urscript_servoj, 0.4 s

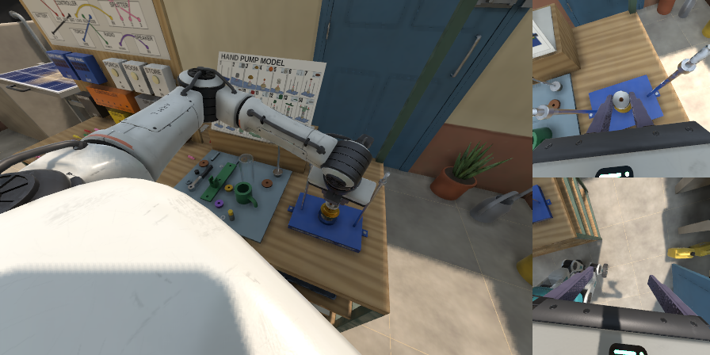R joints 145 74 -111 109 -64 115 -142, 337 -381 367, 0 0 -100, 0 -100 0, 128. L joints 89 37 -100 116 54 -83 96, 509 154 128, 49 11 -87, 21 -98 0, 38. Torso joints 363. Base. Head 45 46. Camera 128 57 554, 50 49 -71, 70 -71 0
servoj([2.5357, 1.2851, -1.9379, 1.9020, -1.1220, 2.0114, -2.4719]) # right
rq_move(0) # right
servoj([1.5557, 0.6535, -1.7425, 2.0291, 0.9500, -1.4491, 1.6759]) # left
rq_move(179) # left
set_torso([0.363])
set_base([0.000, 0.000, 0.0000])
set_head([0.7803, 0.7942])

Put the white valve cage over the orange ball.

servoj([2.5345, 1.2865, -1.9387, 1.9041, -1.1233, 2.0097, -2.4717]) # right
servoj([1.5370, 0.6425, -1.7867, 2.0120, 0.9104, -1.4100, 1.6997]) # left
rq_move(199) # left
set_torso([0.364])
set_base([0.000, 0.000, -0.0002])
